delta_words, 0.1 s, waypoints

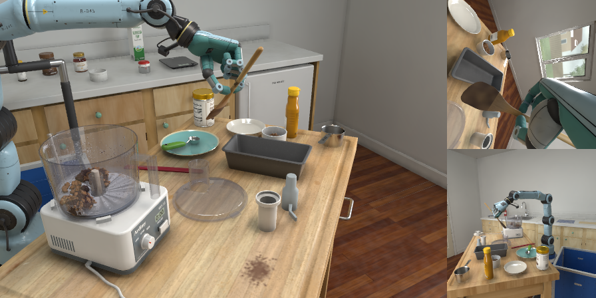R 21 310 926, 34 77 -54, 84 0 54, 0, tips 21 43 128, 23 66 129, 8 53 75, -12 52 67, -26 50 61. Camera 592, -1 45 89, 100 1 0

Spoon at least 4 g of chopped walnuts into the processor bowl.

R right 82 down 44 away 80 tipaway 1 ccw 2t503517491i504482487m500500501r500500500l500500500
